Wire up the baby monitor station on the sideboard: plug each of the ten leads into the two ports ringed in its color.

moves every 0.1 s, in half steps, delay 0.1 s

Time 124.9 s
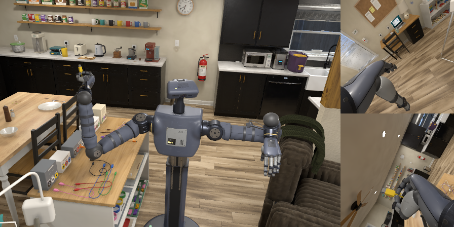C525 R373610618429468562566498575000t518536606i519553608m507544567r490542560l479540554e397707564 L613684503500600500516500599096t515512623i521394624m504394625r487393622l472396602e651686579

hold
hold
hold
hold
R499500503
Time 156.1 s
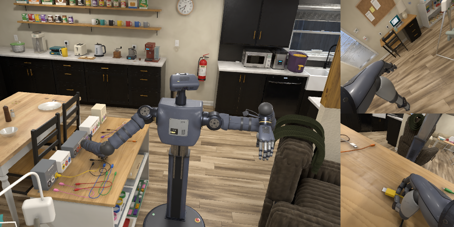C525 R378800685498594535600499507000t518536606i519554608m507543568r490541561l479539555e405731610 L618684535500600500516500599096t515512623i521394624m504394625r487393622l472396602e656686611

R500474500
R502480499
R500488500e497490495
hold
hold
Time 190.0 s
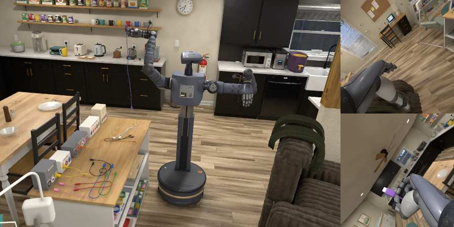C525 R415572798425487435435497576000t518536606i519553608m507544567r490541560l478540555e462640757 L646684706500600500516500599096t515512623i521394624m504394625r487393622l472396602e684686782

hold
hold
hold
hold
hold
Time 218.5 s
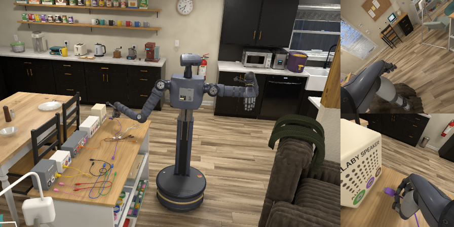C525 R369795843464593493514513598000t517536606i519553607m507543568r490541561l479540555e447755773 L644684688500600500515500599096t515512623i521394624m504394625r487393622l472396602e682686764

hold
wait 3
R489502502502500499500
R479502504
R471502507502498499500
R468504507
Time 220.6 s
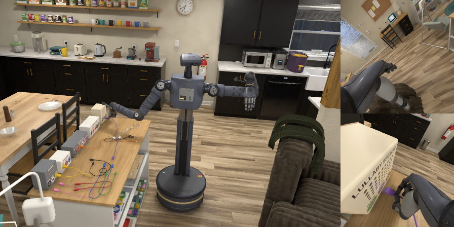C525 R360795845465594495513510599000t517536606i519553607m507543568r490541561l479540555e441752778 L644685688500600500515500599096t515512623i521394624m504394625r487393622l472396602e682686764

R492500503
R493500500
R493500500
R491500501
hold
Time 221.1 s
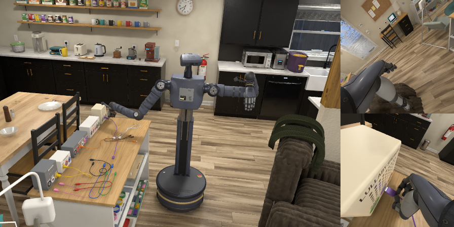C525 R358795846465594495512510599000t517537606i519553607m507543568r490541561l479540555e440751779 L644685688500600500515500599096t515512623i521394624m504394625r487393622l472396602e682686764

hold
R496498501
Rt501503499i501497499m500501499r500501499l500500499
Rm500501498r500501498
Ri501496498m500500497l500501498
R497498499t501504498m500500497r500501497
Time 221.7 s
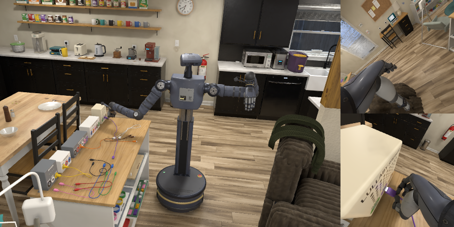C525 R358795846466594495512510599000t517537606i519553608m507544568r490542560l479540554e440751780 L644685688500600500515500599096t515512623i521394624m504394625r487393622l472396602e682686764

R504498499l500501498
R511500498i500495498m500501498
R519502497t501503499i500496498
R524502496t500502499i500498499m500500501r499500501l500500501
R523500495m500499503l501499502
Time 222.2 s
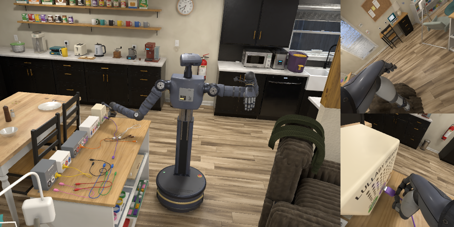C525 R360795845465594495512510599000t518537606i519552608m507545564r490542557l478541552e441752778 L644684688500600500515500599096t515512623i521394624m504394625r487393622l472396602e682686764

R519500497t500502500i500499500r500499502
Rm500500502r500499502
R503502501i500498499
Rt500502499i500497499
Rt500503499r500500499
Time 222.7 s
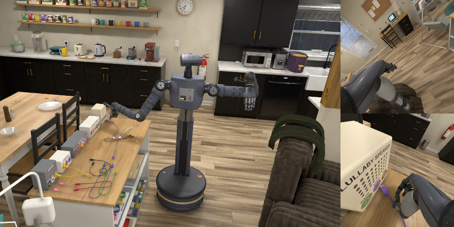C525 R364795845465594495512510599000t518539606i519551607m507544567r490541560l479540554e444753776 L644685688500600500515500599096t515512623i521394624m504394625r487393622l472396602e682686764

Rt500503498i500497498m500500499r500501498l500501499
Rt500502499i500498499r500501499
Rm499500500l501500500
R500496500t500501500i500499500m500500501r500499501l501499501
R504488499t500498500i499503500m500500502r500500502l501499502
R509474499t500494500i499509500m500501504r500500502l500499504
R515460497t500492502i498512500m500500505r500497504l500499503
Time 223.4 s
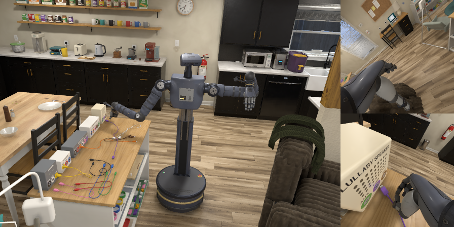C525 R364794845465594495512510599000t517538606i519552608m507544568r490542560l479540555e444753776 L644684688500600500515500599096t515512623i521394624m504394625r487393622l472396602e682686764

R517450496t500494501m500501504r500497504
R517448496i499505500m500500502l500500502
R515452497t500499499m500500502r500500502
R512462499l500500502
R509476499r500501501
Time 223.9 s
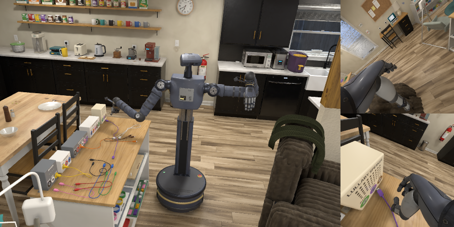C525 R368781844465594495512510599008t517531606i518563608m507544573r490539565l478539558e444752772 L644685688500600500515500599096t515512623i521394624m504394625r487393622l472396602e682686764

Rm500499501r500501501
hold
R500500500
hold
R497504499501504502500
R493514497505510504500
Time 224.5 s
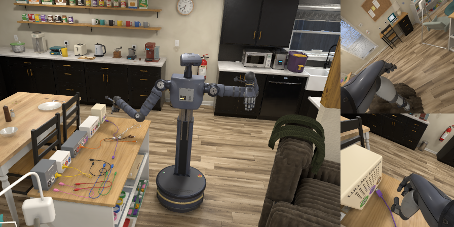C525 R369779844465594495513510599007t517531606i518563608m507543574r490540566l478539559e444752771 L644684688500600500515500599096t515512623i521394624m504394625r487393622l472396602e682686764

R488528496508518509500
R483540492512528511500
R480548492514534514500
R477552491514536514500
R481548493514534514500
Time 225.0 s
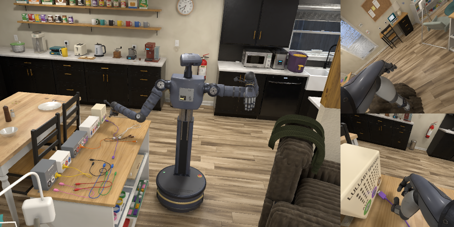C525 R365788843457590512534503594007t517531606i518563608m507543574r490540566l478539559e445752770 L644685687500600500515500599096t515512623i521394624m504394625r487393622l472396602e682686764

R484536494512528511500
R488524496508518509500
R494512499503510505500
hold
R500500500
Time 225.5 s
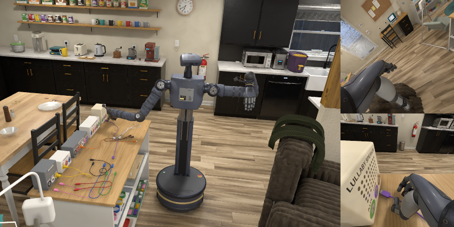C525 R362796842454585527550499586007t517531606i518563608m507543574r490540566l478539559e444752772 L644684688500600500515500599096t515512623i521394624m504394625r487393622l472396602e682686764

hold
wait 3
R495508503
R492518506
R487526509
R483530511
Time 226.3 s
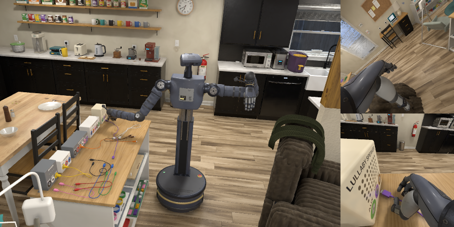C525 R361797843455585527550500586007t517531606i518563608m507543574r490540566l478539559e443752773 L644685687500600500515500599096t515512623i521394624m504394625r487393622l472396602e682686764

R485526510
R490520507
R493514504
R495510503
hold
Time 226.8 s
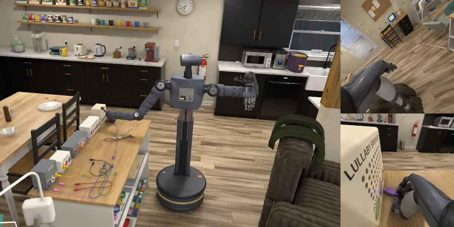C525 R357803845454585527550499586007t517531606i518563608m507543574r490540566l478539559e440751779 L644684688500600500515500599096t515512623i521394624m504394625r487393622l472396602e682686764

Rt500499501
hold
Rt500504501i500496501
hold
Ri501495500
R499506498t500502500i501495500
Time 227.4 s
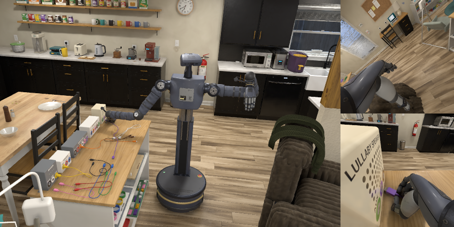C525 R357803845454585527551500586003t518534606i518561608m507543574r490540566l478539559e440751779 L644685687500600500515500599096t515512623i521394624m504394625r487393622l472396602e682686764

Rt500499499i501498499
Rt500501499i500497499m500500497r500500498l501500498
R499502498t500502499r500500497
R499494498i500497499m500500497l501500497
R499486498m500500497r500500497
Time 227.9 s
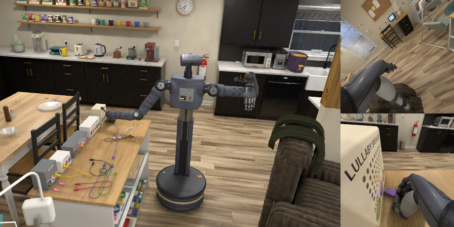C525 R357803845454585527551500586001t518535606i518558608m507543572r490540564l479539558e440751779 L644685688500600500515500599096t515512623i521394624m504394625r487393622l472396602e682686764

R500478500m500500497r500500497l500500498
R500472500r500501498l500501498
R500470500
R500472500
R500478500
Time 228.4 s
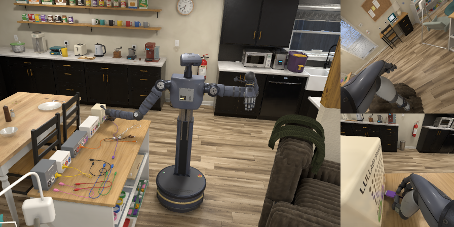C525 R357798845454585527550500586000t518536606i519556607m507543568r490540561l479540555e440751777 L644684688500600500515500599096t515512623i521394624m504394625r487393622l472396602e682686764

R500484500i500499500
Rt499501501i500498501m499500506r500500505l500499505
Rt499503501i500497501
R500500500i500496501
Rt500504500
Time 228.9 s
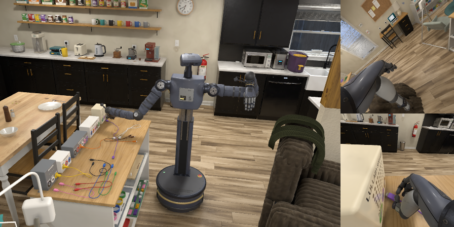C525 R357794845454585527550500586000t517538606i519554608m506543573r491540564l479539558e439750776 L644684688500600500515500599096t515512623i521394624m504394625r487393622l472396602e682686764

Rt500504500
Rt500501500i500498499
Rt501502499i501496498m500501498r500500498l500500498
Rm500500497r500500497
R507508496t501501498i501498498m500500498
R517524489t500497499i499504499m500500501r499500500
R518528488t500492502i499510500m500500502r500500502l500500501
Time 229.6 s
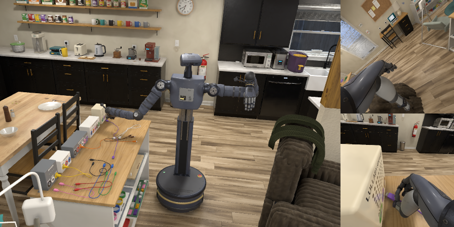C525 R357795845454585527550500586000t518540606i520551608m506543571r491541563l478539558e440750776 L644684688500600500515500599096t515512623i521394624m504394625r487393622l472396602e682686764

R510516493t500491501i498511500m500500502r500500502l500500502
R503506498m500500502r500500502
Rt500497499
hold
hold
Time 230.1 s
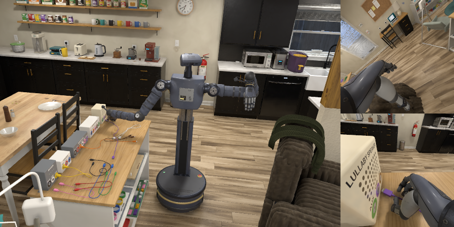C525 R360799843454585527550500586007t518531607i518563608m506543574r490540566l478539560e443752775 L644684688500600500515500599096t515512623i521394624m504394625r487393622l472396602e682686764

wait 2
R498504501
R495510503
R493516507
R493518507500502500500
R492518506
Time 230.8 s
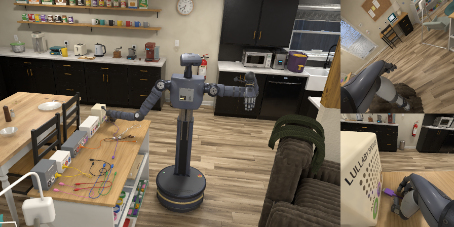C525 R359801844454585527551500586008t518531606i518563608m506543574r490540566l478539560e442752776 L644684688500600500515500599096t515512623i521394624m504394625r487393622l472396602e682686764

R493514504
R495510503
R497506502
R498506501
hold
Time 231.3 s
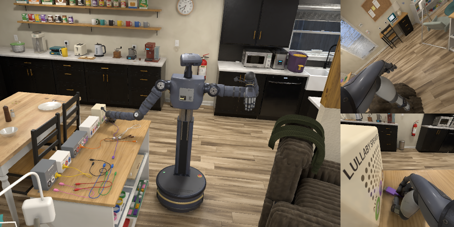C525 R358803845455585528551500586007t518531606i518563607m506543574r490540566l478539560e440752779 L644685687500600500515500599096t515512623i521394624m504394625r487393622l472396602e682686764

Ri500500501
hold
Rt499504501i500497501
Ri501495500
Rt500504500
Rt500503500i501495500
Ri500495500
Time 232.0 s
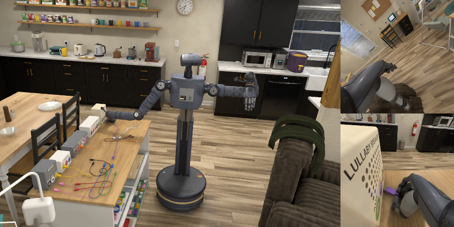C525 R357803845454585527551500586002t518534606i519559608m506543574r490540566l478539560e440751779 L644685687500600500515500599096t515512623i521394624m504394625r487393622l472396602e682686764

Ri500495500
Rt499502500i500495500
Rt499500500i499500500
Rt499501499i500498499m500500499l501500499
Rt500502498i501497498m500500497r500500497l501500497
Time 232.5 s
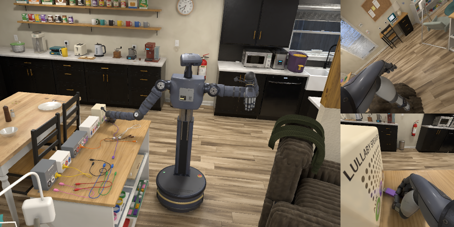C525 R357803845454585528551500586000t518536606i519554608m506543574r490540566l478539560e440751779 L644685688500600500515500599096t515512623i521394624m504394625r487393622l472396602e682686764

hold
Rm500500497r500500497
Ri500497499m500500497r500500497l500500498
hold
Rm500500497r500501497l500501498
Rt500503499m500500497l500501498
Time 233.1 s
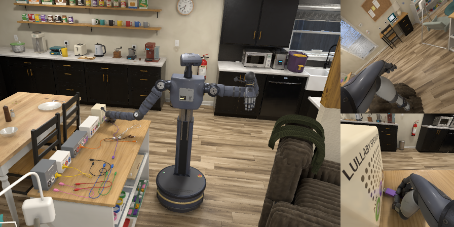C525 R357804845455585528551500586000t518536606i519553607m506543569r490540561l479539555e440752779 L644685688500600500515500599096t515512623i521394624m504394625r487393622l472396602e682686764

R499502498i501497499r500501498
R499498498m500501498r500501498l500501498
R501492497m500501498
R502488499
R504482499t500502500i500497499m500500501l501500500
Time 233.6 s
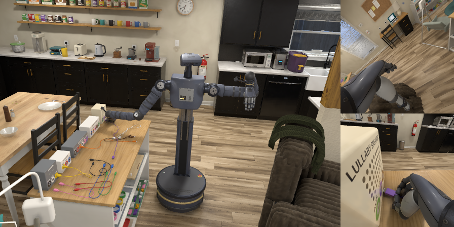C525 R358803845455585527551500586000t518536606i520553608m506544565r490542558l478541553e440752779 L644684688500600500515500599096t515512623i521394624m504394625r487393622l472396602e682686764

R509478499r500500501l501499501
R513476498r500500502
R515474497t500503499m500500501l500499502
R515476497
R515482497
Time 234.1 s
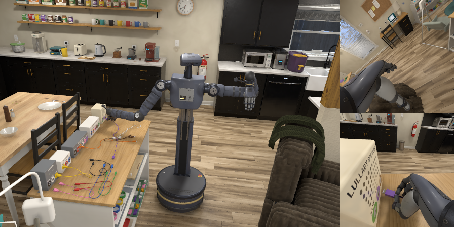C525 R360796844455585527551500586000t518536606i519553608m506544567r490542560l479540554e442752775 L644684688500600500515500599096t515512623i521394624m504394625r487393622l472396602e682686764

R511490498
R504496499
hold
hold
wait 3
R501500502498490501500
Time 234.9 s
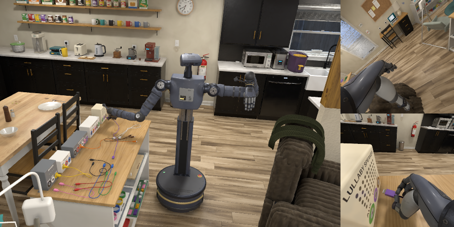C525 R362795844455585527551500586000t518536606i519553608m506544567r490542560l479540555e444752773 L644684688500600500515500599096t515512623i521394624m504394625r487393622l472396602e682686764

R502500503497480499500
R504500507495472496500
R503498508494468494500
R502498506495466496500
R497498507494468499500
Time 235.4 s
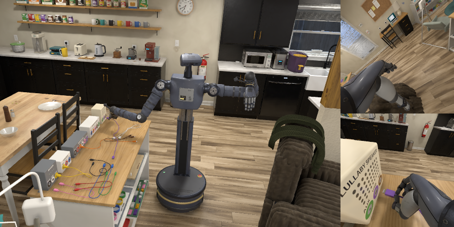C525 R363795845453587516534502594000t518536606i519553608m506544567r490542560l479540555e447755773 L644685688500600500515500599096t515512623i521394624m504394625r487393622l472396602e682686764

R494500506496480498500
R491500504499490498500
R491500501
hold
R498500501
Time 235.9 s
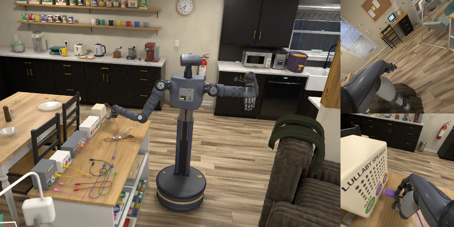C525 R361795845452588506518504598000t518536606i519553608m506544567r490542560l479540555e449756775 L644684688500600500515500599096t515512623i521394624m504394625r487393622l472396602e682686764

hold
hold
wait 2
R494500502499498498500
R488498503
R488498503
